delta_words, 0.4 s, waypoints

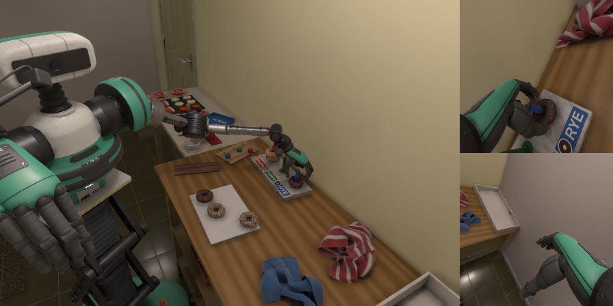R -232 304 268, 0 100 0, 85 0 -53, 96, tips 15 -12 123, 21 106 124, 4 106 125, -13 107 122, -28 104 102. L 289 764 983, 1 100 2, -98 1 18, 60, tips 15 -11 124, 24 -86 126, 6 -87 125, -10 -42 59, -22 -41 54. Base. Camera 841, 0 55 83, 100 0 0

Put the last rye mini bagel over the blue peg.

R right 0 L left 44 up 60 near 14 cw 15 open 28t500516501i500488500m500489500r500502504l500501504 B500500500
